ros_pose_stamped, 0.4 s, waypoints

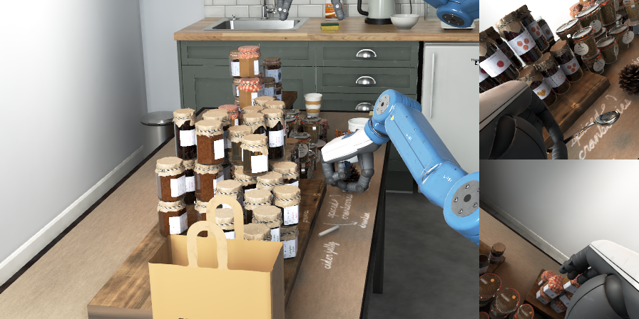R 718 -419 465, 0 0 -100, 100 0 0, 136, tips 21 -15 175, 30 148 177, 6 149 178, -18 150 173, -40 147 146. L 580 -32 77, 4 -12 -99, -95 31 -7, 0, tips 25 -54 154, 26 -75 157, 9 -64 89, -14 -61 80, -32 -59 72. Camera 423 1662 728, 23 -92 -31, -97 -23 -4
right_pose: {position: {x: 0.7182, y: -0.4188, z: 0.4648}, orientation: {x: -0.707, y: -0.707, z: 0.001, w: 0.001}}
right_gripper: {position: 0.1363}
right_thumb: {thumb_x: 0.0212, thumb_y: -0.0155, thumb_z: 0.1753}
right_index: {index_x: 0.0299, index_y: 0.1484, index_z: 0.1770}
right_middle: {middle_x: 0.0056, middle_y: 0.1491, middle_z: 0.1780}
right_ring: {ring_x: -0.0178, ring_y: 0.1497, ring_z: 0.1727}
right_little: {little_x: -0.0399, little_y: 0.1470, little_z: 0.1459}
left_pose: {position: {x: 0.5801, y: -0.0324, z: 0.0769}, orientation: {x: 0.586, y: -0.808, z: 0.059, w: 0.020}}
left_gripper: {position: 0.0000}
left_thumb: {thumb_x: 0.0246, thumb_y: -0.0539, thumb_z: 0.1539}
left_index: {index_x: 0.0264, index_y: -0.0748, index_z: 0.1571}
left_middle: {middle_x: 0.0093, middle_y: -0.0642, middle_z: 0.0893}
left_ring: {ring_x: -0.0142, ring_y: -0.0612, ring_z: 0.0798}
left_little: {little_x: -0.0315, little_y: -0.0592, little_z: 0.0724}

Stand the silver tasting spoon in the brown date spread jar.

right_pose: {position: {x: 0.7181, y: -0.4189, z: 0.4648}, orientation: {x: -0.707, y: -0.707, z: 0.001, w: 0.001}}
left_pose: {position: {x: 0.6123, y: -0.0682, z: 0.1485}, orientation: {x: 0.498, y: -0.860, z: 0.062, w: -0.093}}
left_gripper: {position: 0.0003}
left_thumb: {thumb_x: 0.0248, thumb_y: -0.0578, thumb_z: 0.1521}
left_index: {index_x: 0.0274, index_y: -0.0693, index_z: 0.1536}
left_middle: {middle_x: 0.0093, middle_y: -0.0633, middle_z: 0.0898}
left_ring: {ring_x: -0.0144, ring_y: -0.0614, ring_z: 0.0797}
left_little: {little_x: -0.0305, little_y: -0.0592, little_z: 0.0731}
